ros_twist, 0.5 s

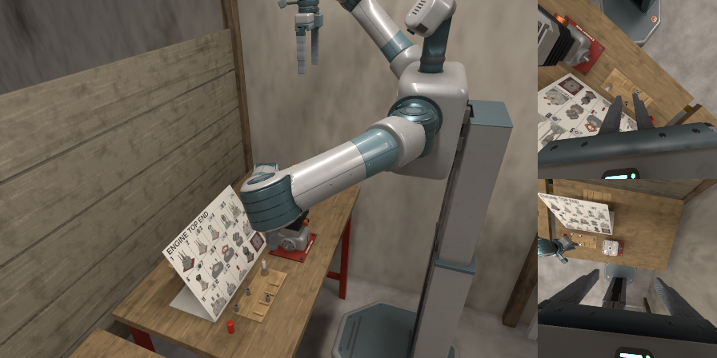R 438 -60 705, 0 0 -100, 0 -100 0, 128. L 441 322 221, 0 0 -100, -74 67 0, 25. Base. Camera 50 1110 977, 38 -78 -50, -91 -40 -6

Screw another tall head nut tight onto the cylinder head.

right_twist: {linear: {x: 0.000, y: 0.001, z: 0.000}, angular: {x: 0.00, y: 0.00, z: 0.00}}
right_gripper: {position: 0.128}
left_twist: {linear: {x: 0.002, y: 0.071, z: -0.202}, angular: {x: -0.01, y: 0.00, z: 1.04}}
left_gripper: {position: 0.025}
cmd_vel: {linear: {x: 0.000, y: 0.000}, angular: {z: 0.000}}
